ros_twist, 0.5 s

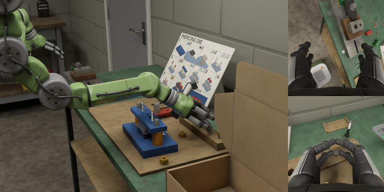R 688 -286 79, 78 -28 -56, -34 -94 0, 0, tips 18 -9 144, 18 5 144, -18 14 146, -18 -14 146. L 287 521 166, 44 21 -87, 86 -38 34, 126, tips 18 74 147, 18 -74 147, -18 -74 147, -18 74 147. Base. Camera 14 -1324 616, 36 87 -34, 92 -40 -4

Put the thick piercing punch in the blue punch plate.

right_twist: {linear: {x: -0.020, y: 0.006, z: 0.086}, angular: {x: 0.05, y: 0.06, z: -0.12}}
right_gripper: {position: 0.000}
right_thumb: {thumb_x: 0.000, thumb_y: 0.013, thumb_z: -0.004}
right_index: {index_x: 0.000, index_y: -0.017, index_z: -0.006}
right_middle: {middle_x: 0.000, middle_y: -0.017, middle_z: -0.006}
right_ring: {ring_x: 0.000, ring_y: 0.017, ring_z: -0.006}
left_twist: {linear: {x: 0.000, y: 0.000, z: 0.000}, angular: {x: 0.00, y: 0.00, z: 0.00}}
left_gripper: {position: 0.126}
left_thumb: {thumb_x: 0.000, thumb_y: 0.000, thumb_z: 0.000}
left_index: {index_x: 0.000, index_y: 0.000, index_z: 0.000}
left_middle: {middle_x: 0.000, middle_y: 0.000, middle_z: 0.000}
left_ring: {ring_x: 0.000, ring_y: 0.000, ring_z: 0.000}
cmd_vel: {linear: {x: 0.000, y: 0.000}, angular: {z: 0.000}}
